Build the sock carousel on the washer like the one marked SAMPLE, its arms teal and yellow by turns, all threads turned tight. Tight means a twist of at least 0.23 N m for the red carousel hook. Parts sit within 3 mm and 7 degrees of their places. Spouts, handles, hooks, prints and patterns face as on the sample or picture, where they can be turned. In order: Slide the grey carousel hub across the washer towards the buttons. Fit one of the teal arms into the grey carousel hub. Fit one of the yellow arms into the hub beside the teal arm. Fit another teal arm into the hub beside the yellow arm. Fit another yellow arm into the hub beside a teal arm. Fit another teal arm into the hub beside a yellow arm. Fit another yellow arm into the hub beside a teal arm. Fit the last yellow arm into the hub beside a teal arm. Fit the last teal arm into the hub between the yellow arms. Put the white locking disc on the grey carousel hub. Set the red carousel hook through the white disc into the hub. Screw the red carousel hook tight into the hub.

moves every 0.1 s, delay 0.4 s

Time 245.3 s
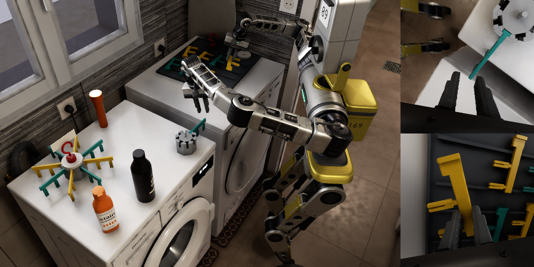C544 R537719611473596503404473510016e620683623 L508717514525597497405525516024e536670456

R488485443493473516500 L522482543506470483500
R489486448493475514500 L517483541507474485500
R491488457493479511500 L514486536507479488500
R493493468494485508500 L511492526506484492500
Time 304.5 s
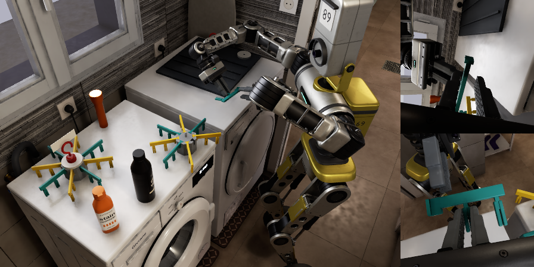C544 R531711532558564450435500424011e558674601 L544707531429534562525594477024e552646447

L494502504499500498500
L492504507
L491505508499500499500
L492505508
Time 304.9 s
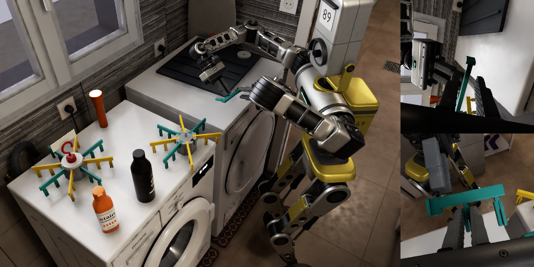C544 R531711532558564450434500425011e558674601 L544707531429534562526594477024e552646447

L494503506
L496502503500500500476
hold
hold
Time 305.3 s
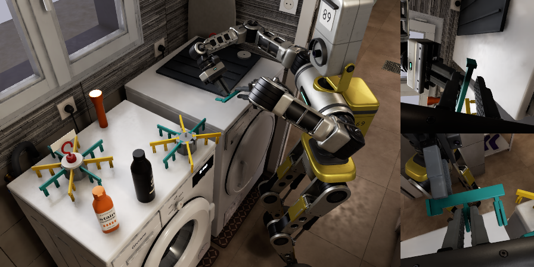C544 R531711532558564450434500425011e558674601 L541709534430536561527593476024e551647448

hold
R500500500500500500523
hold
hold
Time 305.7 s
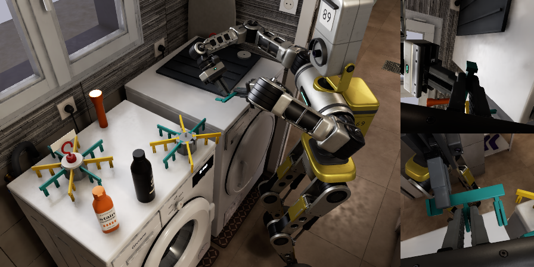C544 R531711532558564449434500425011e558674601 L539709535430536561527593476007e551648449

hold
R499498501 L502501499
R494493505 L505505496
R491489512501501501500 L506508493499499499500
R490488521502503502500 L503508490498496498500
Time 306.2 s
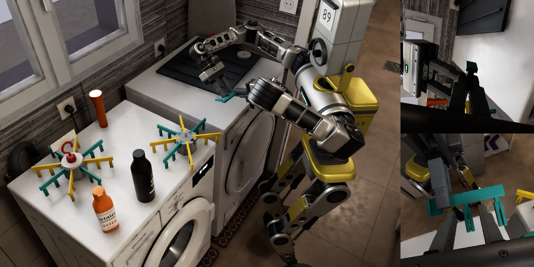C544 R531711532558564449434500425034e558674601 L539710535430536561527593476007e551648449

R494491530503506503540e516493512 L498507486497492496500
R501498538504511504540 L490505483495487492500
R509505546506515506538 L482503478493482489500
R514510554509518507500 L477502474492478486500e501495491
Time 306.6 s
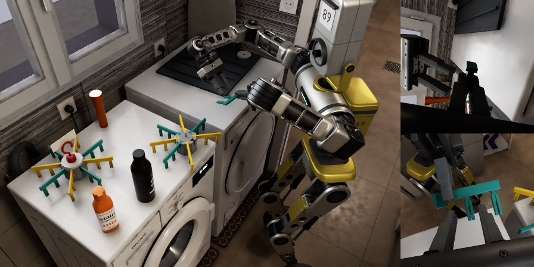C544 R529708535557565449433500425034e558674601 L540712533429538560529593476007e551648449

R516512559511519507500 L475502471493475484500e499498490
R517512561511520506500 L476502470494474483500e498501490
R517512562511520505500 L477502470495473482500
R517512563512520504500 L477502470497473482500
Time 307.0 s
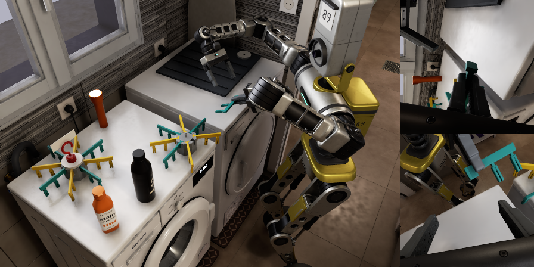C544 R530708553542573445421500439093e570673610 L535714525424551541545586476007e551647448

R517512563513520503500 L478502471499474482500
R518511563513520502500 L479502471501474482500
R518511563513520502500 L479501472503474482500
R518511564513521501500e528513498 L479501474505474482500
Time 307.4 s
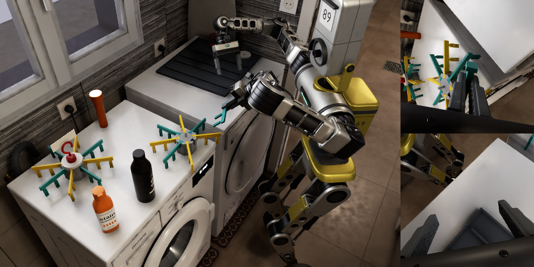C544 R536712576521583448408500461093e594680620 L526715514429570511569571490007e551647443

R519511565513521499500 L480501475506474483500
R519511565513520498500 L480500475507473484500
R520511564513520497500e517494498 L479500476509474485500
R520510564513520497500 L479500478511474486500
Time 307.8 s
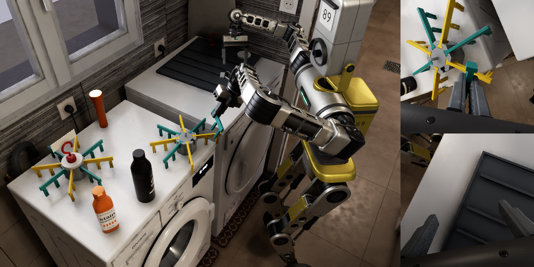C544 R545718606502593463400500495093e611686621 L516715500455588487584547526007e548651437

R520510564513520496500 L480501480511476488500
R518510559511518496500 L483503483510480491500
R515511551510516496500 L487509487508484493500
R511515539508512496500 L492519492506490496500e498510492
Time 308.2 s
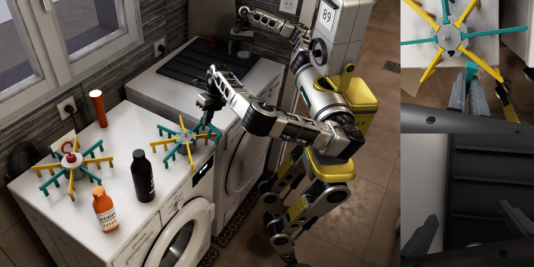C544 R553722634495598481403501526093e620688620 L507715489483598487575521562007e546657432

R507519525505508497500 L495526496503495498500
R503519513 L498525499
R501515505 L499518500500499500500
R500508501501500500500 L500509500
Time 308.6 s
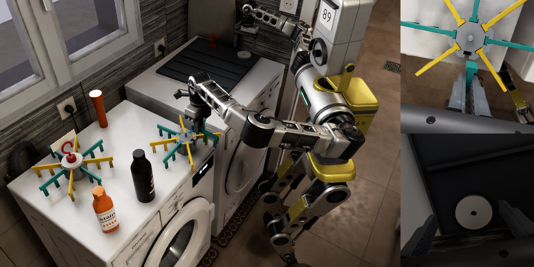C544 R560726655497600495412500548093e621686620 L501717483498600497558503582007e544663426

hold
hold
hold
R499501500 L500500500
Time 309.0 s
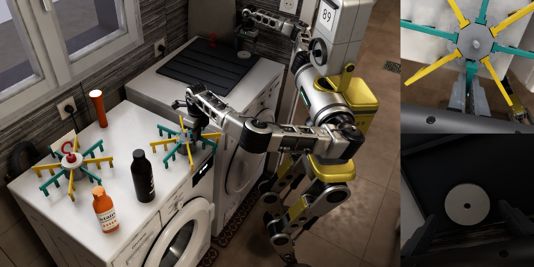C544 R562734662500600499416500554093e620685620 L500727482500600500553500585007e543668425

R499503499 L500502500
R500504499 L500503499
R500505500 L500504499
R499505500 L500505500
R499505499 L500506500
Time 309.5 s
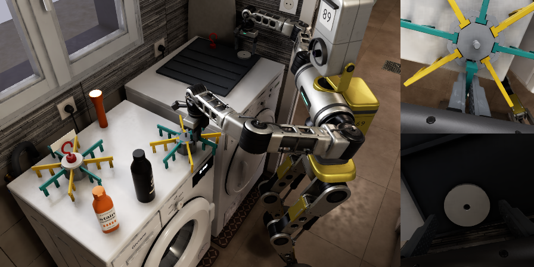C544 R562734662500600500416500554093e620685620 L500728482500600500553500585007e543668425

R500505499 L500505500
R500505499 L500504500
R500504500 L500505500
R500504500e501504499 L500505500
